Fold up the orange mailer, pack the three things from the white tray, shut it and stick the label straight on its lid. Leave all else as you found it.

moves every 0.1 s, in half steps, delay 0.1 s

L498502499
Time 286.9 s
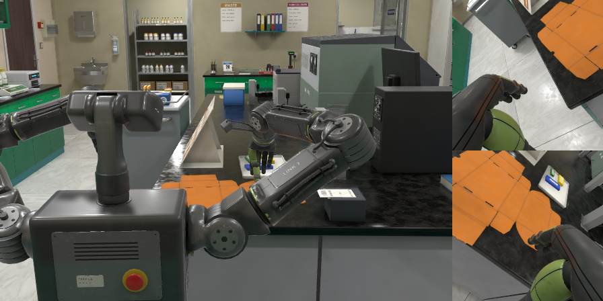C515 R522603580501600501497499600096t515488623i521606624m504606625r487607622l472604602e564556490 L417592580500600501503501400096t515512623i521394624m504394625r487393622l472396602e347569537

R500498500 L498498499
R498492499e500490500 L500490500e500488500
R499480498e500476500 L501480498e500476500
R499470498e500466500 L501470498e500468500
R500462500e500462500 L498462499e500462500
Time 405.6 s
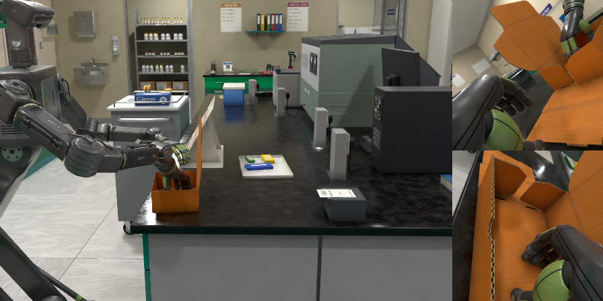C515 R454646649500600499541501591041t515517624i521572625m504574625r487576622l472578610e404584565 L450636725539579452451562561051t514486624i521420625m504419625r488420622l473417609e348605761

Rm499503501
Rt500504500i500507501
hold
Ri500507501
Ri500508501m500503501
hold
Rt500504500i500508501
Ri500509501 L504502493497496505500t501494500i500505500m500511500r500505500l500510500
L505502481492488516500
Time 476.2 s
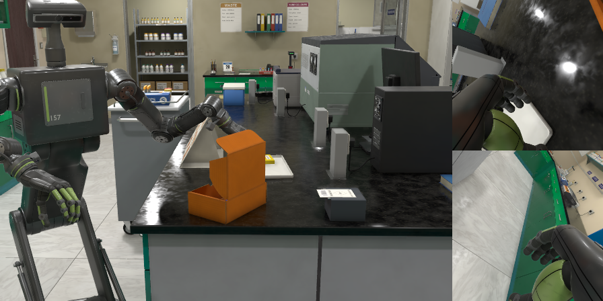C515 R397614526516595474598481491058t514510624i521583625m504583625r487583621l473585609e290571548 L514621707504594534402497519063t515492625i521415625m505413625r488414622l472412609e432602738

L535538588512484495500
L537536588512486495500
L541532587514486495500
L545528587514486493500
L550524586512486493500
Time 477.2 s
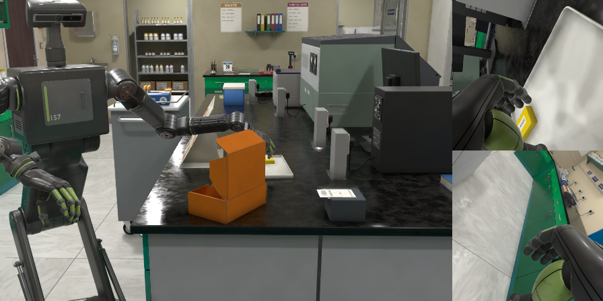C515 R397614526516595474598481491058t514510624i521583625m504583625r487583621l473585609e290571548 L539634756498583556400503491063t515492625i521415625m505413625r488414622l472412609e443595738

L540492544507494496500
L513494514503498497500
hold
hold
hold
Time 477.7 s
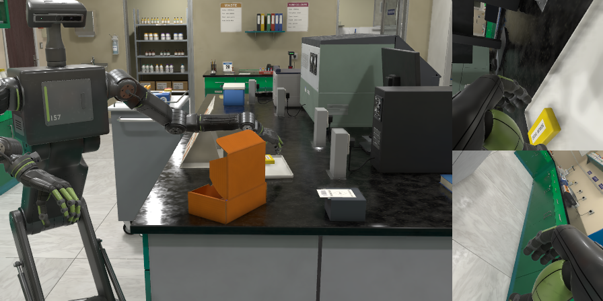C515 R397614526516595474598481491058t514510624i521583625m504583625r487583621l473585609e290571548 L546632764497581559401506486063t515492625i521415625m505413625r488414622l472412609e447593737

hold
L501502498
hold
L501500498
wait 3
Le500508492
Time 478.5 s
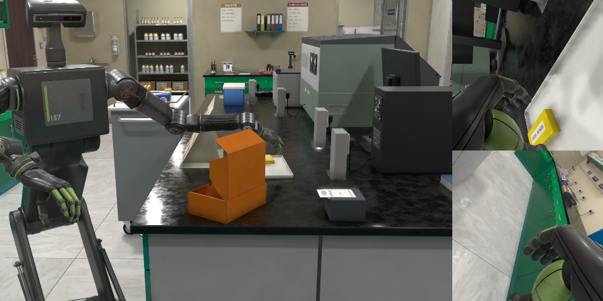C515 R397614526516595474598481491058t514510624i521583625m504583625r487583621l473585609e290571548 L546633764497581559401506487063t515492625i521415625m505413625r488414622l472412609e448593736

Le500526475
Le502538461
L498500499e504540453
Le507534450
L500500500e510530447
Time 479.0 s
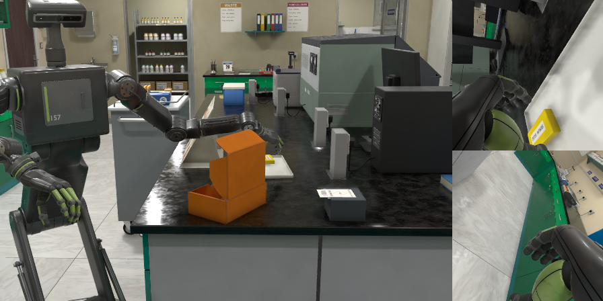C515 R397615526516595474598481491058t514510624i521583625m504583625r487583621l473585609e290571548 L546633764497581559401506487063t515492625i521415625m505413625r488414622l472412609e449601726

Le512526445
Le514520446
L498500501e510512461
Le505504483
hold
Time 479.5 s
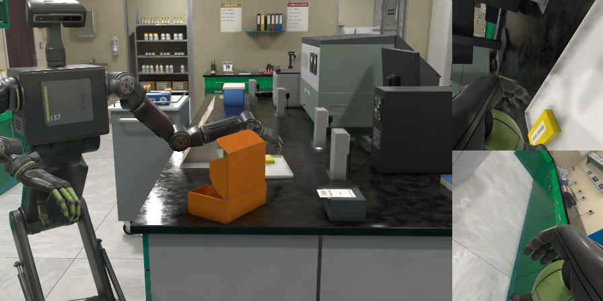C515 R397614526516595474598481491058t514510624i521583625m504583625r487583621l473585609e290571548 L546633764497581559401506487063t515492625i521415625m505413625r488414622l472412609e452606715

hold
hold
L501510533500498500500t500499500i500501500r500501500l500501500
L503522565500496500500t500494500i500503500m500502500
L500532568t500498500i500502500m499501500
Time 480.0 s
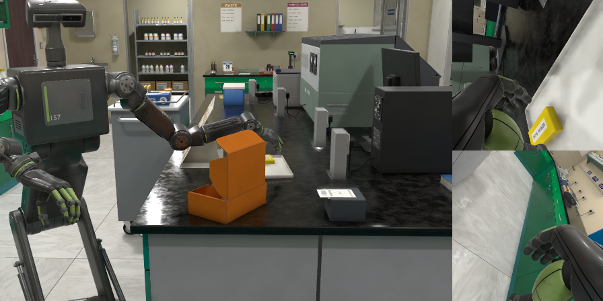C515 R397615526516595474598481491058t514510624i521583625m504583625r487583621l473585609e290571548 L547635771496581559401506485061t515490625i521416625m505414625r488414622l472413610e453603718

L496536555t500501500i500499500m499501500
L494534538
L494528521i500499500
L497520510
L499514504
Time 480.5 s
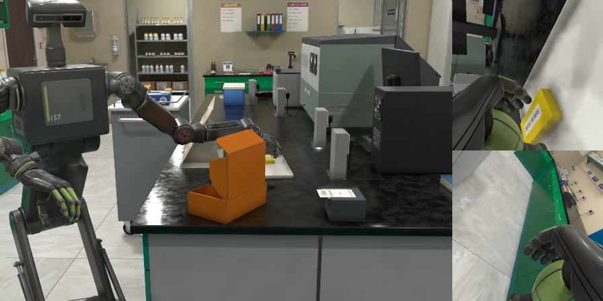C515 R397615526516595474598481491058t514510624i521583625m504583625r487583621l473585609e290571548 L546643780496581559401506485061t515491625i521415625m504415625r488415622l472413609e454599721

hold
hold
Lt500496500i500505500m500505500r500505500l500504500
hold
Lt500496500i500505500m500505500r500505500l500504500
Lt500496500i500505500m500505500r500505500l500503500
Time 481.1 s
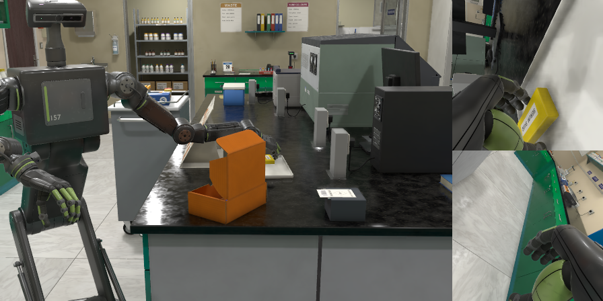C515 R397614526516595474598481491058t514510624i521583625m504583625r487583621l473585609e290571548 L546644780496581559401506485054t515488625i521420625m504419625r488419622l472417610e454599721

Lt500496500i500505500m500505500r500505500l500504500
Lt500496500i500505500m500505500r500505500
Lt500496500i500505500m500505500r500505500l500503500
Lt500496500i500505500m500505500r500505500l500504500
Lt500500499i500501500m500502500r500505500
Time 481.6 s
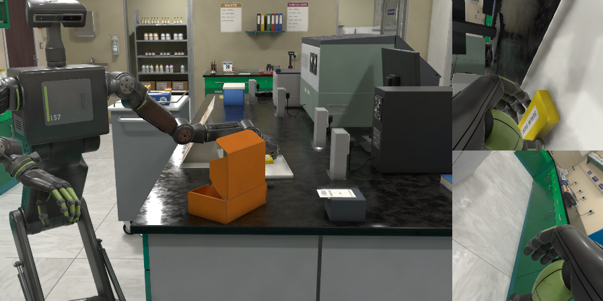C515 R397614526516595474598481491058t514510624i521583625m504583625r487583621l473585609e290571548 L546644780496581559401506485043t515484625i521426626m504426626r488426622l472422610e454599721

Lt500493499i500503499r500504500l500507500
Lt501485498i499506499m501502499
Lt501479496i499509498m501504498
L498500499t501481496i499510498m500505498
L498494499t501481496i500512497m500508498r500502500l500502500
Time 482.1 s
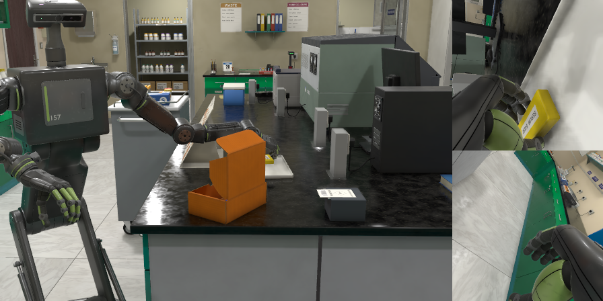C515 R397614526516595474598481491058t514510624i521583625m504583625r487583621l473585609e290571548 L546644780496581559401506485040t515481624i521426625m504426625r488431622l472429610e454599721

L499486498t501483496i500513497
L500472492
L500462484t501482496m500505499
L502452468
L503454459
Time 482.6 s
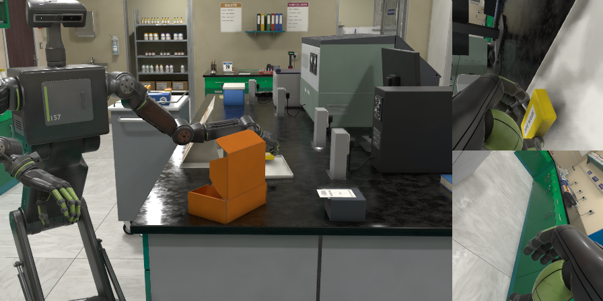C515 R397614526516595474598481491058t514510624i521583625m504583625r487583621l473585609e290571548 L546637777496581559401506485038t515481624i522426625m503428625r488433622l472431610e453601720

L503472472
L501492490
hold
hold
hold
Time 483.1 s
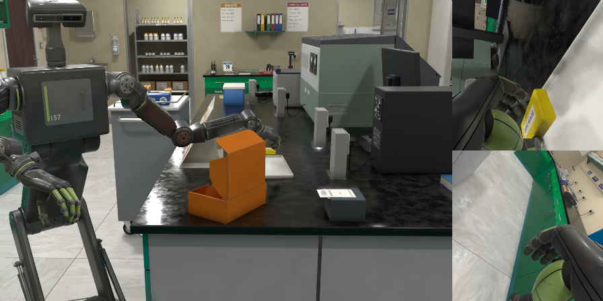C515 R397615526516595474598481491058t514510624i521583625m504583625r487583621l473585609e290571548 L547632773496581559401506485038t515481624i522426625m503428625r488433622l472431610e453602719

hold
hold
L498500501
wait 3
L488496458500510500500
L479492414501520498500
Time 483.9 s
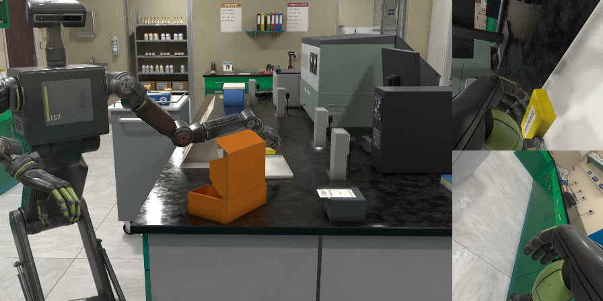C515 R397614526516595474598481491058t514510624i521583625m504583625r487583621l473585609e290571548 L546632772496581559401506486038t515481624i522426625m503428625r488433622l472431610e452604718

L475490398502524499500
L475488400502526501500
L475488400500526500500
L475488400500526500500
L474486402500526500500
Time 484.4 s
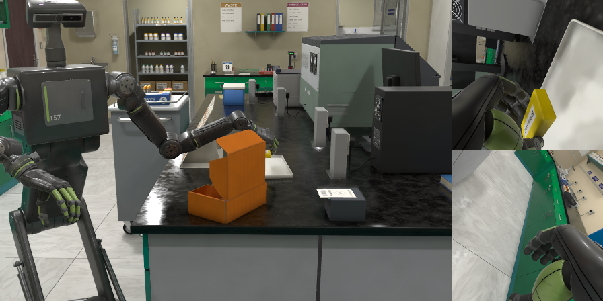C515 R397615526516595474598481491058t514510624i521583625m504583625r487583621l473585609e290571548 L541628745511580559401507509038t515481624i522426625m503428625r488433622l472431610e440615712

L472486402500526500500
L470484401500524500500
L468484403500524500500
L465482406500526500500
L463480407500526500500
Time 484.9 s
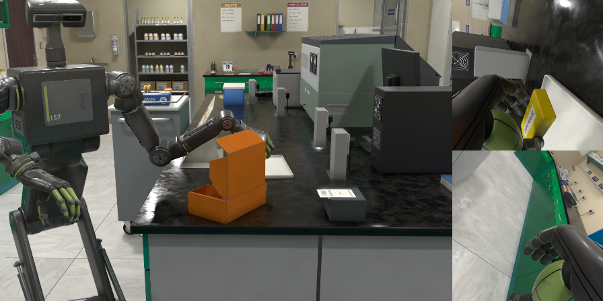C515 R397615526516595474598481491058t514510624i521583625m504583625r487583621l473585609e290571548 L534624718525579555406507532038t515481624i522426625m503428625r488433622l472431610e432620708

L460478409500526500500
L458478410499526502500
L455478412499524502500t502482496m501505499
L452476415500524500500
L448474416500526500500
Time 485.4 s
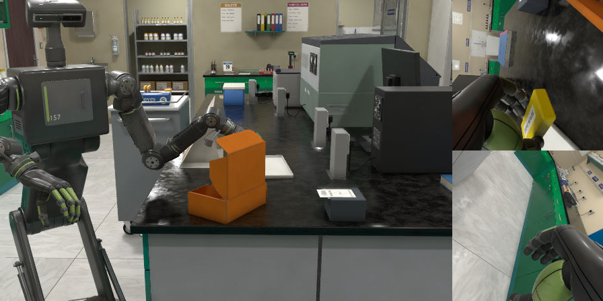C515 R397615526516595474598481491058t514510624i521583625m504583625r487583621l473585609e290571548 L523617693538579548416507554038t515480624i522426625m504428625r488433622l472431610e428622706

L445476419500526500500
L445480419500524500500e491508481
L445482419500524500500e494508478
L446488415500526500500e493506480
L448498416500524500500e491506479
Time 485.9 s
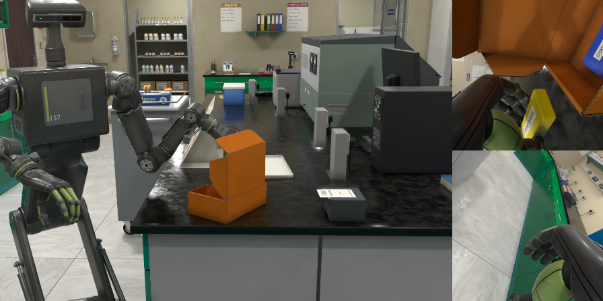C515 R397615526516595474598481491058t514510624i521583625m504583625r487583621l473585609e290571548 L508611669549579538431507572038t515480624i522426625m504428625r488433622l472431610e425624701

L458516416500520500500e484508475
L470536418500516500500
L489556425500510500500
L507574436e494502500
L522584448e502498509
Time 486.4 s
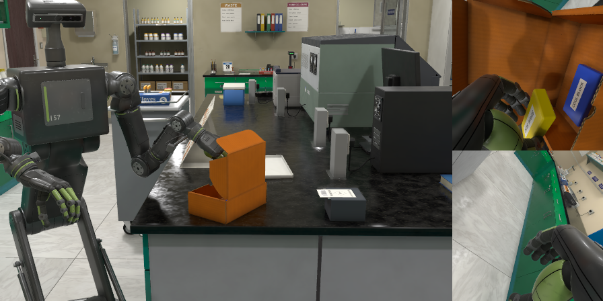C515 R397615526516595474598481491058t514510624i521583625m504583625r487583621l473585609e290571548 L501620647554578531443507582038t515480624i522426625m504428625r488433622l472431610e421626696

L531584463
L522570481
L507552496
L499534504
L499520504t502487498i499510498m500504499
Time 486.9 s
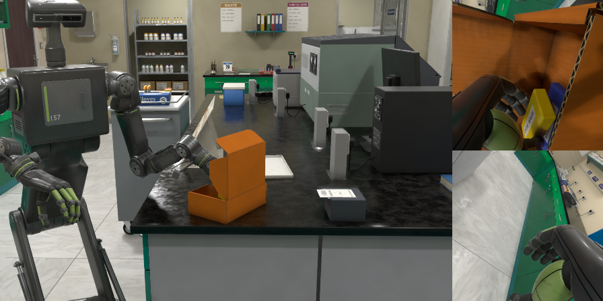C515 R397615526516595474598481491058t514510624i521583625m504583625r487583621l473585609e290571548 L506638640554578531443507582038t515480624i522426625m504428625r488433622l472431610e418626697

Lt501496500i500503500m500501500
Lt500501500i500499500m500499500r500499500l500499500
Lt499503500i500497500m500496500r500496500l500496500
Lt500505500i500495500m500494500r500494500l500494500
Lt500509500i500491500m500489500r500485500l500485500
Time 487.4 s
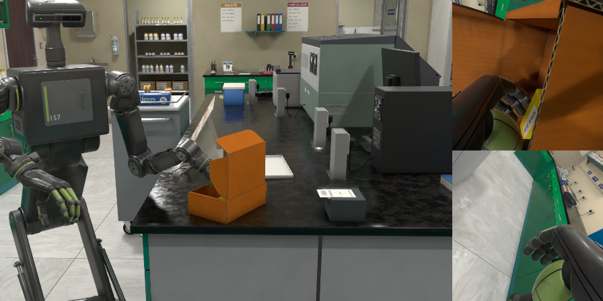C515 R397615526516595474598481491058t514510624i521583625m504583625r487583621l473585609e290571548 L506639640554578531443507582044t515483624i522424626m504426625r488431622l472429610e418626697

Lt500506500i499494500m500492500r500488500
Lr500491500l500491499
hold
hold
hold
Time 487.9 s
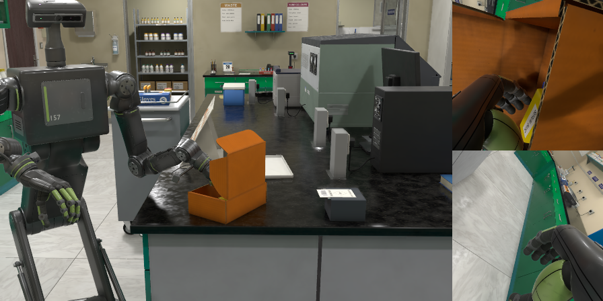C515 R397615526516595474598481491058t514510624i521583625m504583625r487583621l473585609e290571548 L506639640554578531443507582058t515490624i521417626m504417625r488417622l472414609e418626697

hold
L500476500
L497448503t500495500i500504500m500504500r500504500l501504500
L484426512t500493500i500502500m500501500
L471416525t500496500i500503500m500504500
L474416545t500494500i500503500m500501500l500501500
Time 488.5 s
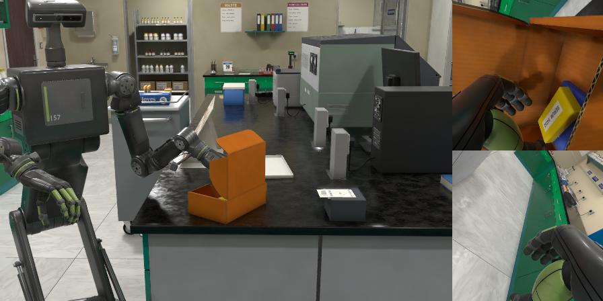C515 R397615526516595474598481491058t514510624i521583625m504583625r487583621l473585609e290571548 L503624642554578531443507582051t515485624i521419626m504419625r488420622l473418609e422626697

L485426564t500501500i500502500m500502500
L503446582
L519464592
L530482597499496502500
L538496597500490500500e495490544
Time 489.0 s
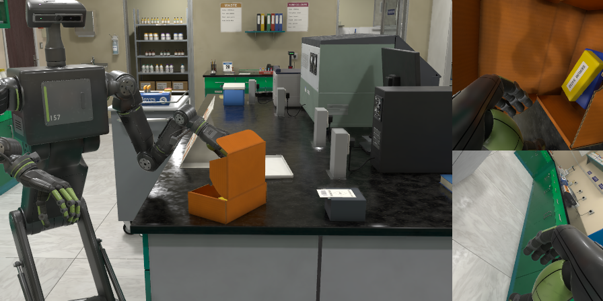C515 R397615526516595474598481491058t514510624i521583625m504583625r487583621l473585609e290571548 L504611664553579531442507581049t515485624i521421626m504421625r488421622l473418609e425622709

L541508596502480499500e489494526
L541514594502470499500
L542520592502466501500
L541524594500464500500
L537524595501464498500
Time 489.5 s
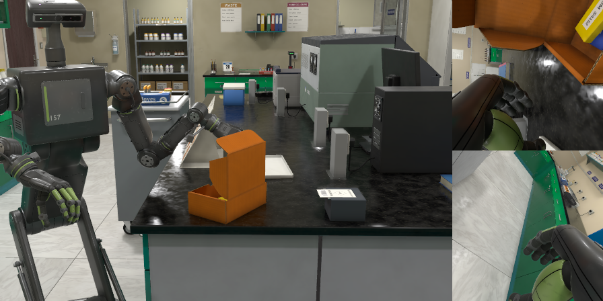C515 R397615526516595474598481491058t514510624i521583625m504583625r487583621l473585609e290571548 L515615691543579544423507563049t515485624i521421626m504421625r488421622l473418609e423621714

L535526594502466499500
L531528593502466499500
L529528595502464499500
L524530595502464499500
L522528597502466499500
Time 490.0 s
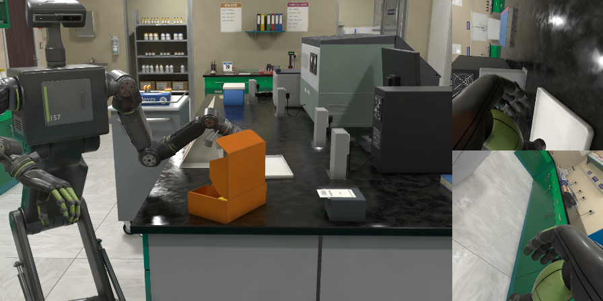C515 R397615526516595474598481491058t514510624i521583625m504583625r487583621l473585609e290571548 L523622718526578557406506535049t515485624i521421626m504421625r488421622l473418609e424621714

L519528598501466498500
L518528598501466498500
L513526599502466499500
L510524602502466499500
L508522602502466499500
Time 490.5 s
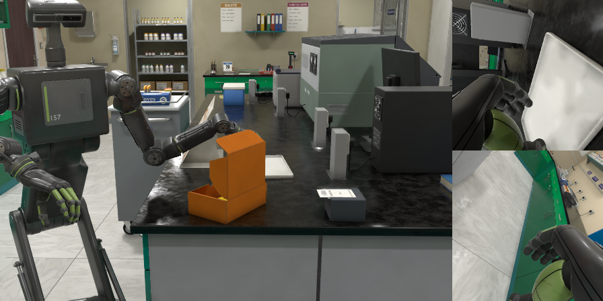C515 R397615526516595474598481491058t514510624i521583625m504583625r487583621l473585609e290571548 L526630745507577563400507503049t515485624i521421626m504421625r488421622l473418609e429619714

L506518601502466499500
L504514602502466499500
L501508598502468499500
L501504560501480498500
L499502518
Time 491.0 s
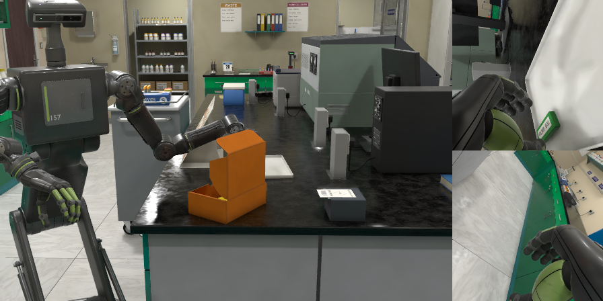C515 R397614526516595474598481491058t514510624i521583625m504583625r487583621l473585609e290571548 L527633770489577563403507475049t515485624i521421626m504421625r488421622l473418609e437614717

hold
L499498498502500501500
L500500500
hold
L501504504t500497500i500503500m500504500r500503500l500504500
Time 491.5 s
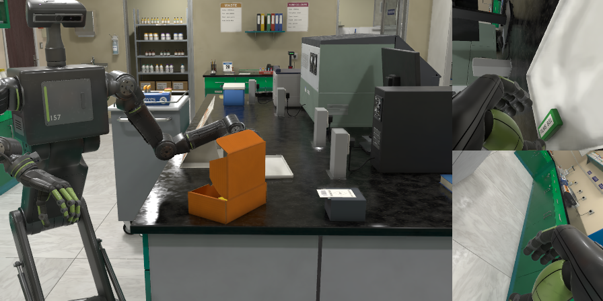C515 R397614526516595474598481491058t514510624i521583625m504583625r487583621l473585609e290571548 L527633770489576564404507475049t515485624i521421626m504421625r488421622l473418609e437614717

L500516523t500495500m500501500
L501530544t500497500m500503500
L497536549t500494499i500504499
L495536542t500501500i500501500m501500500
L494532530t500501500m500501500
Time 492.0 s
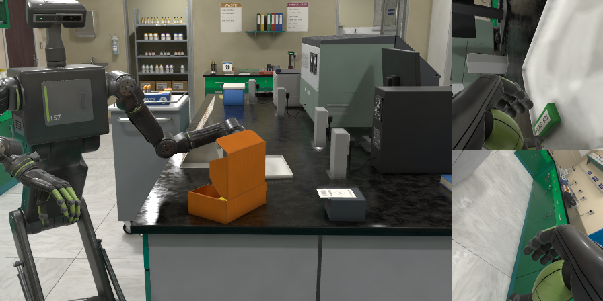C515 R397614526516595474598481491058t514510624i521583625m504583625r487583621l473585609e290571548 L526640780489576564403507475040t515480624i521426625m504424625r488423622l473422609e437613721

L495526519
L496518507
L498510501
hold
hold
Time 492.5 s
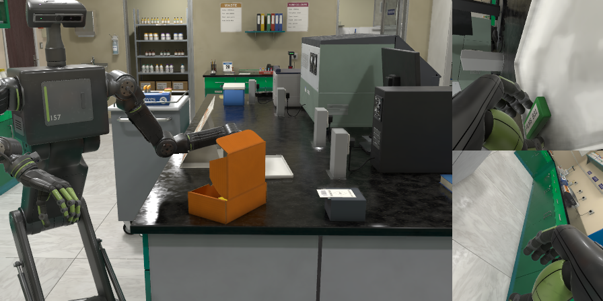C515 R397614526516595474598481491058t514510624i521583625m504583625r487583621l473585609e290571548 L526644782489576564403507475042t515482624i521425626m504425625r488423622l473422609e436613721

Lt500496500i500506499m500504500r500505500l500506500
Li500506499
Lt500496500i500505500m500504500r500505500l500505500
Lt500496500i500503500m500504500r500505500l500505500
Li500503500m500504500r500505500l500505500
Lt500496500i500504500m500504500r500506500l500505500
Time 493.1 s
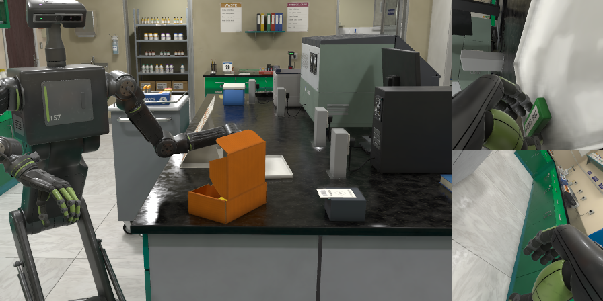C515 R397614526516595474598481491058t514510624i521583625m504583625r487583621l473585609e290571548 L526644782489576564403507475031t515477624i521432625m504430625r488431622l473430609e436613721

Lt500496500i500504500m500504500r500506500l500505500
Lt500501500i500499500m500504500r500506500l500505500
Lm500504500r500506500l500505500
Lm500504500r500506500l500505500
Lt500494499i500503500m500500499r499500500l500500501
